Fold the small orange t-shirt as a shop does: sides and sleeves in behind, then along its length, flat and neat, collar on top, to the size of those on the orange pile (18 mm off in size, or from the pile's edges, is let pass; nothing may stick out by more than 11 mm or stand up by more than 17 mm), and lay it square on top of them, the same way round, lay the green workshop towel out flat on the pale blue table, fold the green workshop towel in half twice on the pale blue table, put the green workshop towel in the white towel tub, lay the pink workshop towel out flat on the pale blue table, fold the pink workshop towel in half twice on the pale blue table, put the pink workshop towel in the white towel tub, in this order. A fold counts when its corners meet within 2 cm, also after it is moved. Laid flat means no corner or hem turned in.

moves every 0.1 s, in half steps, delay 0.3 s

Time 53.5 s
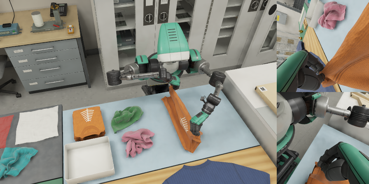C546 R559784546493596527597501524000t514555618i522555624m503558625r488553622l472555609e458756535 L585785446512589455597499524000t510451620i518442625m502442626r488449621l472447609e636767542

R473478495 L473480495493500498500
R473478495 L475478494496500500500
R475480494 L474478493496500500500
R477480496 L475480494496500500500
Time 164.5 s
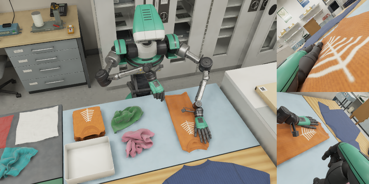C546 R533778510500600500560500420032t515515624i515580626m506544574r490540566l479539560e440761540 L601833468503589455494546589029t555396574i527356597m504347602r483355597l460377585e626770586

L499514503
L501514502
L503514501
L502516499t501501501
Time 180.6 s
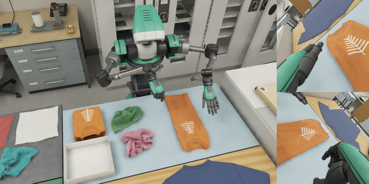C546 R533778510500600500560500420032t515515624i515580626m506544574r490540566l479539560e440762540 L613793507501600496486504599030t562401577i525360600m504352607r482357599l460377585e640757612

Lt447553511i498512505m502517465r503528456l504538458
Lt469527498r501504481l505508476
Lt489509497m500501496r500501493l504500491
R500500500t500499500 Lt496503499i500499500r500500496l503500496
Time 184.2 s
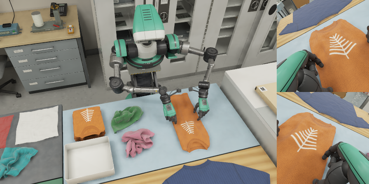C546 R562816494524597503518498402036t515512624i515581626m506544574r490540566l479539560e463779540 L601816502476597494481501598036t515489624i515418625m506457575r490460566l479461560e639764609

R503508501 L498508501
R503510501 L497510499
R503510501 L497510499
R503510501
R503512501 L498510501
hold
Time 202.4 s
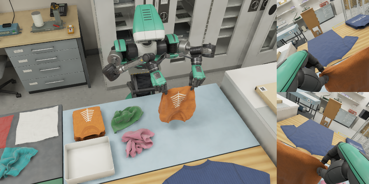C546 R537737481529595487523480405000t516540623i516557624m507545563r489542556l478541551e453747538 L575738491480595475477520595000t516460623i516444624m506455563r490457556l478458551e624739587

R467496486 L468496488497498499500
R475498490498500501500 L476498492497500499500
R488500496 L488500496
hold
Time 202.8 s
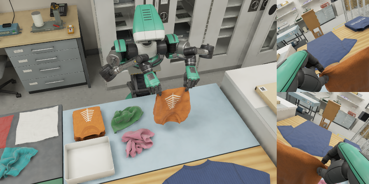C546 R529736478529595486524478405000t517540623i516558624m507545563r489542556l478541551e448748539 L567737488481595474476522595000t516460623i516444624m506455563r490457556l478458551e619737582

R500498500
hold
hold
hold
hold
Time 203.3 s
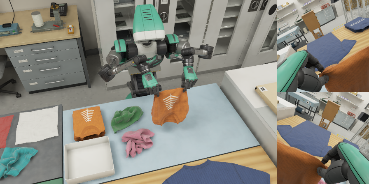C546 R527736477529595485524478405000t517540623i516558624m507545563r489542556l478541551e447749539 L566737487482595473476522595000t516460623i516444624m506455563r490457556l478458551e618737581

L501496502
hold
hold
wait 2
B500499500
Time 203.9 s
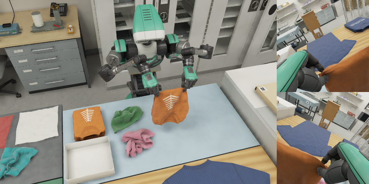C546 R527736477529595485524478405000t517540623i516558624m507545563r489542556l478541551e447748539 L566736487481595473476522595000t516460623i516444624m506455563r490457556l478458551e618737581

B499494500
B498487500
B497479500
B496472500
B495465500
R496498501 B494459500
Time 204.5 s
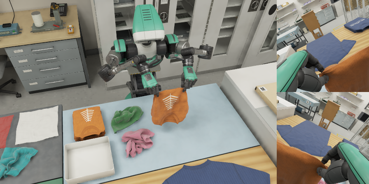C546 R525736477529595485524478405000t517540623i516558624m507545563r489542556l478541551e443748539 L563737487481594473476522595000t516460623i516444624m506455563r490457556l478458551e614737581

B494453500
B493447500
B492442500
B491438500
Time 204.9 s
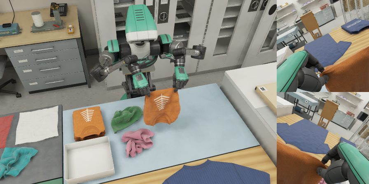C546 R510736476529595485524478405000t517540623i516558624m507545563r489542556l478541551e427748538 L548736486481594473476522595000t516460623i516444624m506455563r490457556l478458551e598737580

L496498501 B491435500
B491433500
B491432500
B490431500
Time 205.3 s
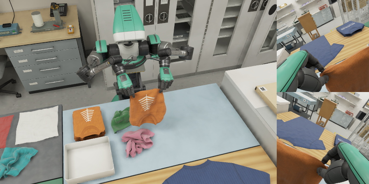C546 R486736475529595485524478405000t517540623i516558624m507545563r489542556l478541551e402748536 L524736485481595473476522595000t516460623i516444624m506455563r490457556l478458551e574737579

B490431500
B490431500
B491433499
B491436500
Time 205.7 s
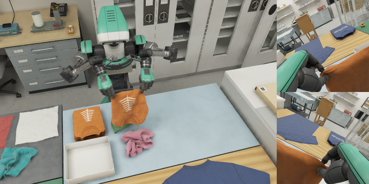C546 R458736473529595485524478405000t517540623i516558624m507545563r489542556l478541551e375748535 L497737483481595473476522595000t516460623i516444624m506455563r490457556l478458551e546737577

B492440500
B492444500
B493449500
B494454500
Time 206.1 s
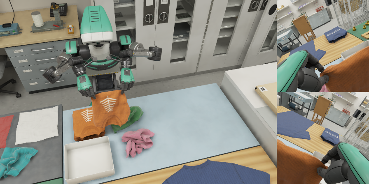C546 R431736472529595485524478405000t517540623i516558624m507545563r489542556l478541551e349748534 L469736482482595473476522595000t516460623i516444624m506455563r490457556l478458551e520737576

B495460500
B495467500
B496475500
B497482500
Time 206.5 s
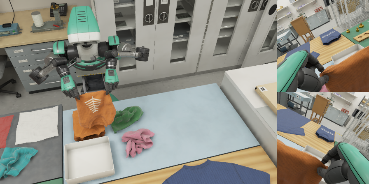C546 R411736471529595485524478405000t517540623i516558624m507545563r489542556l478541551e329748533 L449736481482595473476522595000t516460623i516444624m506455563r490457556l478458551e501737575

B499489500
hold
hold
hold
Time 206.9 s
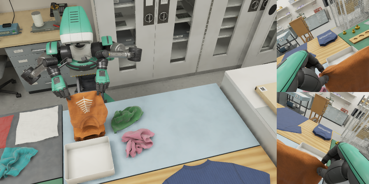C546 R401736471529595485524478405000t517540623i516558624m507545563r489542556l478541551e321748532 L440736481482595473476522595000t516460623i516444624m506455563r490457556l478458551e493737575

hold
hold
hold
hold
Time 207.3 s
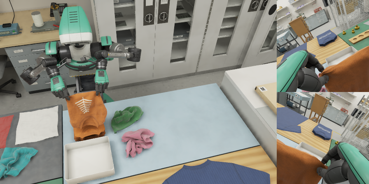C546 R402736470529595485524478405000t517540623i516558624m507545563r489542556l478541551e321748532 L440737480481595473476522595000t516460623i516444624m506455563r490457556l478458551e493737575

hold
hold
hold
hold
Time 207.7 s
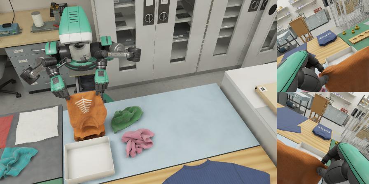C546 R401736470529595485524478405000t517540623i516558624m507545563r489542556l478541551e321748532 L439736480481595473476522595000t516460623i516444624m506455563r490457556l478458551e492737575

hold
hold
hold
hold
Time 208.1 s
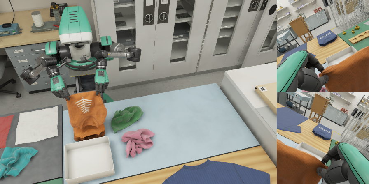C546 R401736470529595485524478405000t517540623i516558624m507545563r489542556l478541551e321748532 L439736481481595473476522595000t516460623i516444624m506455563r490457556l478458551e492737575

hold
hold
hold
R500498496 L500498496
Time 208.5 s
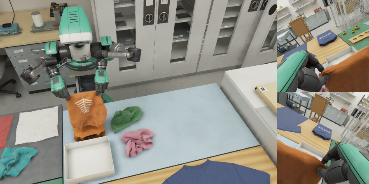C546 R401736470529595485524478405000t517540623i516558624m507545563r489542556l478541551e321748532 L439736481481595473476522595000t516460623i516444624m506455563r490457556l478458551e492737575

R500498487497500499500 L500498487497500499500
R499500479 L499500479
R499502473496500500500 L499502475496500500500
R499500468495500498500 L501500468496498500500
R500500466493500498500 L502500465493498498500
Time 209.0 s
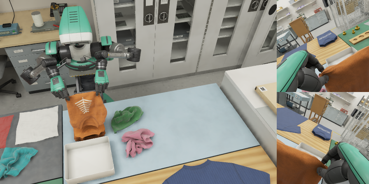C546 R401736468529594484524477406000t517540623i516558624m507545563r489542556l478541551e322749532 L439736478482594472477523594000t516460623i516444624m506455563r490457556l478458551e491737573

R500500466495500498500 L502500465
R502500465495500498500 L502500465493500498500
R502500465495500498500 L503500467493500498500
R503500467493498498500 L503502467493500498500
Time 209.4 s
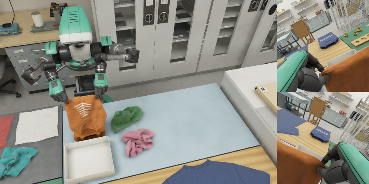C546 R401737461530594481524474407000t517540623i516558625m507545563r489542556l478541551e324749532 L440737471483594469476526593000t516460623i516444624m506455563r490457556l478458551e488737571

R503502469493498498500 L505502468496498500500
R503502467493500498500 L505502468496498500500i507533481
R505504466493500498500 L505502468493500498500
R509506467493500498500 L507506466490500497500
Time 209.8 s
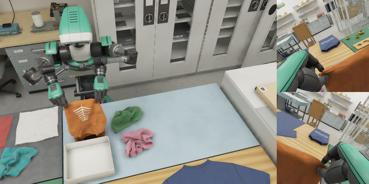C546 R402737454531592478525470408000t517540623i516558625m507545563r489542556l478541551e326749531 L440737464483592466476530592000t517459623i516444624m506455563r490457556l478458551e485738568

R510510464492500496500 L508510465490500497500t504467482e491500493
R510514464490502497500 L510514464490498497500e490504491
R507518468490502497500 L512514468491500499500e496510495
R506520475490500497500 L507520474491500499500
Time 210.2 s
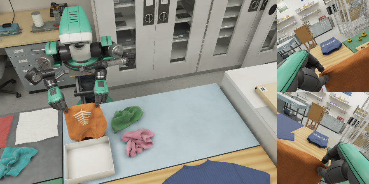C546 R403738447533591474524466409000t517540623i516558625m507545563r489542556l478541551e329749531 L442739457485591461476535591000t517459623i516444624m506455563r490457556l478458551e483739566

R505522483493500498500i507465480 L505522485493500498500
R502522495495500498500 L500524496493500498500
R499526503495500498500 L499526503
R496530508t503534481i507465480 L500532506496500500500t504467482
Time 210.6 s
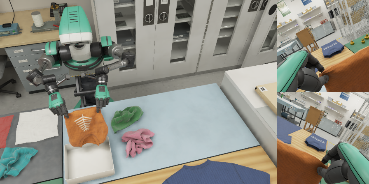C546 R405742441534589469524460411000t517540623i516558625m507545563r489542556l478541551e331752531 L443742451486589456477540589000t517459623i516444625m506455563r490457556l478458551e482741565

R497532510497500499500 L499530509
R498530511e475518503 L498530511497500499500
R496524512498500501500 L497524514i507534480
R496518512498500501500 L496518512
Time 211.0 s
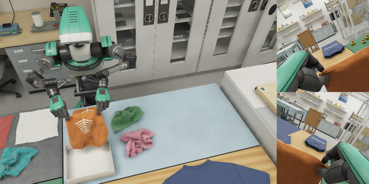C546 R405748442535588467523458412000t517541623i516558625m507545563r489542556l478541551e327757531 L443748452486588454477543587000t517459623i516444625m506455563r490457556l478458551e486745566

L497510510
R500504504
hold
hold
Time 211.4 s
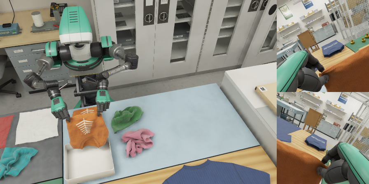C546 R404753444535587466523457413000t517541623i516558625m507545563r489542556l478541551e323760531 L443752454487587453477543587000t517459623i516444625m506455563r490457556l478458551e488747568

L500498500
hold
hold
hold
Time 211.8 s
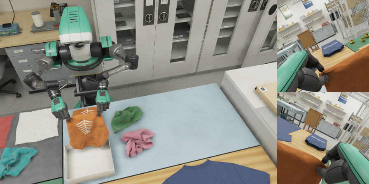C546 R404753444535587466523457413000t517541623i516558625m507545563r489542556l478541551e323760531 L443753454487587453477543587000t517459623i516444625m506455563r490457556l478458551e488747568

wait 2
R498500507 L498500507
R495502515497500499500 L495502517497500499500
R490506525 L493504526
R489508534497500499500 L491506533496500500500
R489510540496500500500 L489508540496500500500e525502521
R488510543496500500500 L489512545495500498500e525502523
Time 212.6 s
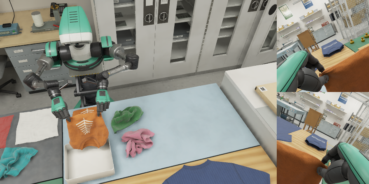C546 R404753446535587465523456413000t517541623i516558625m507545563r489542556l478541551e320761532 L442753456487587452477544587000t517459623i516444625m506455563r490457556l478458551e490748569

R489512545496500500500 L487512545495500498500e523502521
R487512545495500498500 L486514543
R487516545495500498500 L489516545496500500500
R486514543493500498500 L489516545493500498500
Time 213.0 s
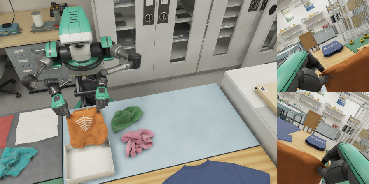C546 R401755453535586462523453415000t517541623i516558625m507545563r489542556l478541551e313765534 L440755464488585449478547585000t517459623i516444625m506455563r490457556l478458551e495749573

R489514545493500498500 L489516545492500496500
R489518545493500498500 L488516543495500498500
R489518545493500498500e465512519 L488516543495500498500
R488518543494500500500 L486518543493500498500
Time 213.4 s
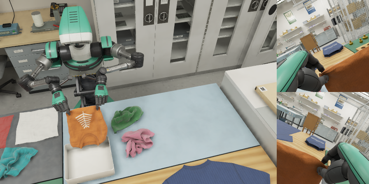C546 R399758462537583458522449417000t517541623i516558625m507545563r489542556l478541551e306769537 L438758472489583446478551583000t517459623i516444625m506455563r490457556l478458551e499751578

R490520542493500498500 L488520543493500498500
R489522540493500498500 L488522543493500498500
R489524540493498498500 L489524540492500496500
R489524540491498499500 L489524538490502497500e513510519
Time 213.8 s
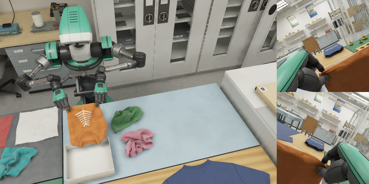C546 R397761471537581454521444420000t517541623i516558625m507545563r489542556l478541551e299772541 L435761481490581442478556580000t517459623i516444625m506455563r490457556l478458551e502754581

R489526540490500497500 L489528538490500497500e513510517
R490528538490500497500 L490528538490500497500
R491526533493500498500 L490528536492500496500
R492526531493500498500 L492524531493500498500
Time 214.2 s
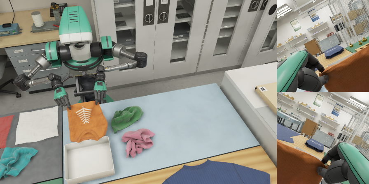C546 R395766479539577450521439423000t517541623i516559625m507545563r489542556l478541551e293776546 L433766489491577437480561577000t517459623i516444625m506455563r490457556l478458551e505756585

R494520524 L494520524496500500500
R495516517496500500500 L495516517497500499500
R496506508
R500504504
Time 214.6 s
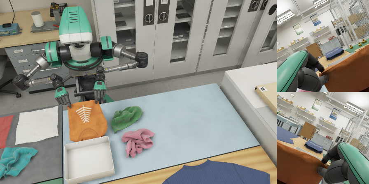C546 R393771485540574445519435427000t517541623i516559625m507545563r489542556l478541551e289779550 L431771495492573432480565573000t517459623i516444625m506455563r490457556l478458551e506759587

L500498500
hold
hold
hold
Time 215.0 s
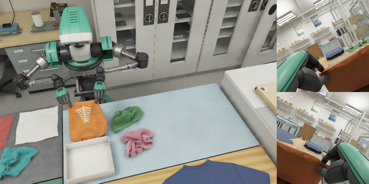C546 R393773487540573444519434427000t517541623i516559625m507545563r489542556l478541551e288780551 L431773497493573432481566573000t517459623i516444625m506455563r490457556l478458551e506760587

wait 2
R500490496503500501500 L500490496
R503480490504500500500e507482489 L501480491504500500500
R503466484509500501500 L503466486510500503500
R505458483513500501500 L505458483512502504500
R505448483517502505500 L505450483515502505500
R505444485517502505500 L505444485515502505500
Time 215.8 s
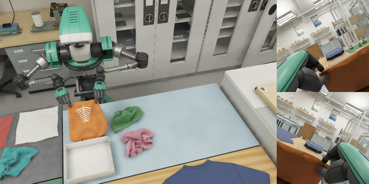C546 R393771485540574446520436426000t517541623i516559625m507545563r489542556l478541551e290777549 L431771495492574434481564574000t517459623i516444625m506455563r490457556l478458551e506758587

R502440489517500505500 L504440488517500505500e489462487
R502442493517500505500 L504440492517500505500e490458491
R501442497517500505500 L501440497517500505500e488460490
R501442502518502504500 L500442500517502505500
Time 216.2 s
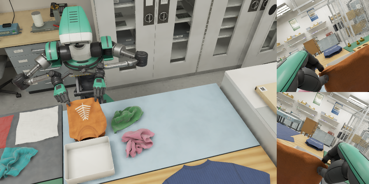C546 R394761482537581454520445419000t517541623i516559625m507545563r489542556l478541551e295771543 L432761492489580441480556580000t517459623i516444625m506455563r490457556l478458551e504752584

R498442507518502504500 L500444504519502506500
R498444511519502506500 L499444509519502506500t504466481
R497448516519500506500 L497448514518502504500
R499454520517500505500 L495452517516502503500
